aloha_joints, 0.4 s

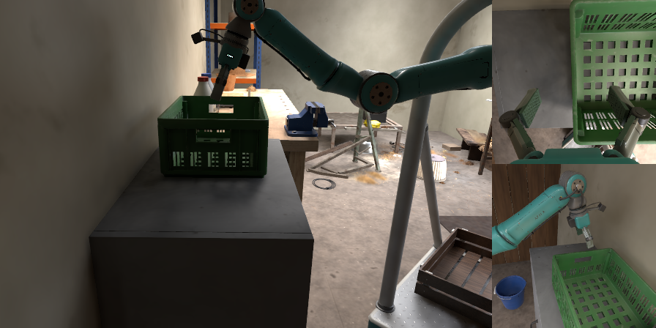R joints 40 70 57 -2 -107 4, 955 -551 231, 25 -24 -94, -70 -72 0, 96. Camera 1578 171 381, -67 -66 -33, -70 71 2
[0.692, 1.224, 0.993, -0.029, -1.865, 0.065, 1.00]

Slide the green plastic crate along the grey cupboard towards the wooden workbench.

[0.692, 1.248, 1.062, -0.030, -1.960, 0.063, 1.00]
